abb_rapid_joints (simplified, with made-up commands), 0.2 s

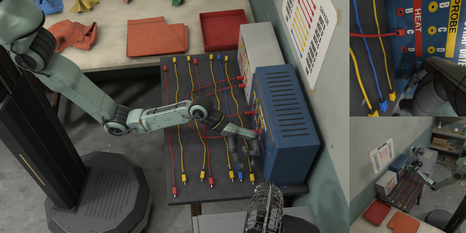R joints 0 25 94 -20 -64 -41, 777 -97 62, 29 -68 -67, 92 40 -1, 7, tips 19 37 149, 21 75 150, 8 53 90, -14 49 80. Torso joints 592. Base. Camera 713 -761 1222, -16 58 -80, 98 17 -7
MoveAbsJ [0.2,24.6,93.7,-19.6,-64.2,-41.1], v10, fine, tool0;
g_MoveTo 7.1;
Set_thumb [19.3,37.5,148.6];
Set_index [20.8,74.9,150.0];
Set_middle [7.8,52.5,90.0];
Set_ring [-13.5,48.6,80.0];
Set_torso [592.3];
Set_base [0.0,0.0,0.0];

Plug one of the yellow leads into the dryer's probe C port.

MoveAbsJ [1.6,25.1,90.1,-20.1,-59.1,-42.3], v150, fine, tool0;
g_MoveTo 7.4;
Set_thumb [18.9,36.8,148.8];
Set_index [20.4,75.5,150.3];
Set_middle [7.7,52.3,90.3];
Set_ring [-13.5,48.2,80.4];
Set_base [0.1,0.0,0.0];
